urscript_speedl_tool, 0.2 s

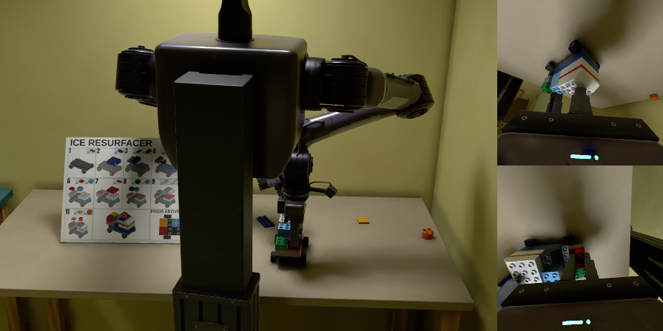R 120 768 1447, 0 100 0, -15 0 -99, 15. L 115 736 1565, 35 82 -46, 80 -1 59, 0. Base. Camera 852, 0 36 93, 100 0 0

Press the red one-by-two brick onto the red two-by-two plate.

speedl(in_tool([0.001, 0.000, -0.034, 0.00, 0.00, 0.00]), a=5) # right
rq_move(255) # right
speedl(in_tool([0.000, 0.000, 0.000, 0.00, 0.00, 0.00]), a=5) # left
rq_move(252) # left
set_base([0.000, 0.000, 0.00])
